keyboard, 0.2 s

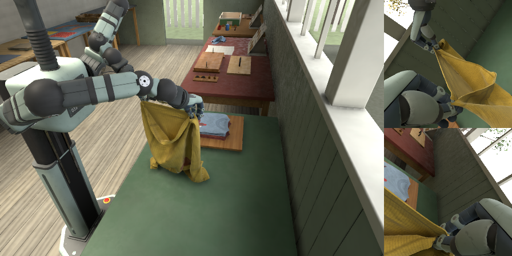R -3 452 718, 15 98 15, 65 -22 73, 0, tips 13 34 106, 19 44 106, 3 41 107, -11 38 102. L -198 450 823, 14 99 -5, -91 15 38, 0, tips 12 -43 103, 18 -40 105, 4 -39 105, -10 -39 103. Base. Camera 1610, -1 58 82, 100 2 0

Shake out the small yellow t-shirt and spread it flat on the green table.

R> a5 f23 s21 k1 e2 j1 L> a5 f23 s22 e3
